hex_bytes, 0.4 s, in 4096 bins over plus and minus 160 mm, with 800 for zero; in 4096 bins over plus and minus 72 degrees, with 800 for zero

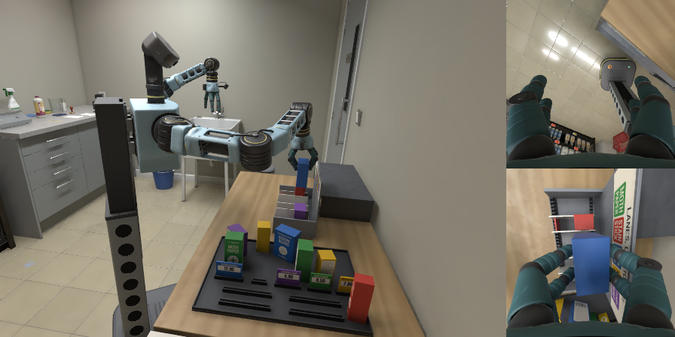R 215 352 1038, 17 97 18, 97 -13 -19, 38, tips 19 -28 130, 19 26 131, -19 26 131, -19 -28 131. L -213 210 1523, 0 100 0, 42 0 -91, 112, tips 19 66 131, 19 -66 131, -19 -66 131, -19 66 131. Base. Camera 1431, 1 34 94, 100 -4 0

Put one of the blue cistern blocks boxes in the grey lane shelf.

7AE7E99887F57FA7FCCBB800800800800800800800800800800800800800800800800800800000800800800800800800800800800800800800800800800
